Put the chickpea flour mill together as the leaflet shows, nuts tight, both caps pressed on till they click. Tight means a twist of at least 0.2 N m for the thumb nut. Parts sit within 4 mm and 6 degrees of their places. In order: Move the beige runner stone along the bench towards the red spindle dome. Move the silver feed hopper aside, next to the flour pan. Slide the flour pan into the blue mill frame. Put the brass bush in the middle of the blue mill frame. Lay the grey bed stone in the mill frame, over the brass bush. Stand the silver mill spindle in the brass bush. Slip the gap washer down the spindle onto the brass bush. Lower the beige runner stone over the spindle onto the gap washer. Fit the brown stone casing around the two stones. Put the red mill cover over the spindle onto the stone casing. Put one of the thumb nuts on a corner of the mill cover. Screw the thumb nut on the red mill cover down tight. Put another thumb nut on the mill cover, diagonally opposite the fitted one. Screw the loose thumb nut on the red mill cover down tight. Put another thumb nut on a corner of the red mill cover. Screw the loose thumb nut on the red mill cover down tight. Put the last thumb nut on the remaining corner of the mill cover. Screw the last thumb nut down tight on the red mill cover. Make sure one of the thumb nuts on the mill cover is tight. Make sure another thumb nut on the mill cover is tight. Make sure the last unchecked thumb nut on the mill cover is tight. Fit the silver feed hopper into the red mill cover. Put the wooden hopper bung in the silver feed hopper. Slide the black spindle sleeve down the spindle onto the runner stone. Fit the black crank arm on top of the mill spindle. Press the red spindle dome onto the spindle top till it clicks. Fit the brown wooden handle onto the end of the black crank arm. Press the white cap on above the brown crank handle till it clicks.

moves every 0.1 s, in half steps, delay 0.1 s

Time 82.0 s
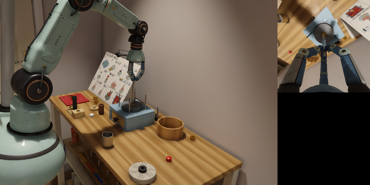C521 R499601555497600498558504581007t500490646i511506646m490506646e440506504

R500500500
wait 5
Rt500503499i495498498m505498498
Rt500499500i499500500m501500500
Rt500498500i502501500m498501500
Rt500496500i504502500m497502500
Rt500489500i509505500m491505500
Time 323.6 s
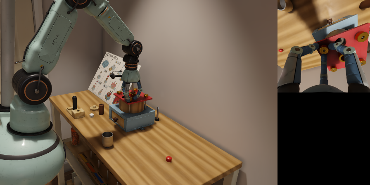C521 R495620537500600500531500595031t500476646i520512646m480513646e439504498

R500500500500380500500
R500500500500380500500
R500500500501382498500t500510500i491495500m509495500
R500500500501382498500t500502500i496498499m504498499
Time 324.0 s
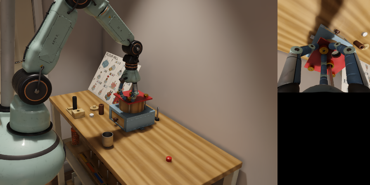C521 R495620537500600500436500577032t500476646i521512646m479512646e439504498

R500500500500382500500t500502500i497498500m503498500
R500500500500380500500t500501499i498499499m502499499
R500500500500406500500t500507498i492495497m509495497
R500500500500454500500t500512496i486491493m515492493
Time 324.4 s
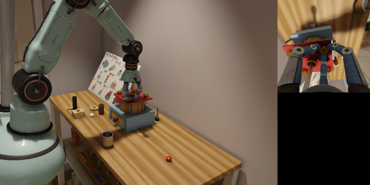C521 R495621537500600500400500499024t500480646i517510647m482510647e439504498

R500500500500488500500t500513495i484490491m517491491
Rt500508497i489493495m511494495
hold
R500500500500528500500m511494494
